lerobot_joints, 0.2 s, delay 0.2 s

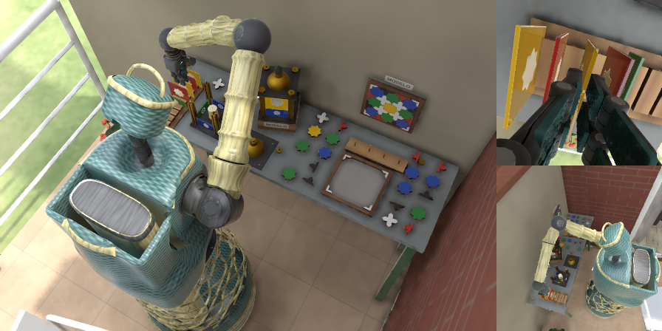R joints 126 -8 60 99 -53 -56 -4, 558 289 106, 0 0 -100, -100 2 0, 8. Torso joints 617. Base. Camera -401 -694 1678, 40 29 -87, 49 -87 -6
{"j1.pos": 125.5, "j2.pos": -8.0, "j3.pos": 60.1, "j4.pos": 98.7, "j5.pos": -53.1, "j6.pos": -56.2, "j7.pos": -3.6, "grip.pos": 7, "t1.pos": 617.0, "forward.pos": 0.0, "left.pos": 0.0, "turn_left.pos": 0.0}

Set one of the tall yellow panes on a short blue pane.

{"j1.pos": 125.7, "j2.pos": -7.9, "j3.pos": 60.2, "j4.pos": 98.6, "j5.pos": -52.9, "j6.pos": -56.5, "j7.pos": -3.8, "grip.pos": 0, "t1.pos": 617.1, "forward.pos": 0.0, "left.pos": 0.0, "turn_left.pos": 0.0}
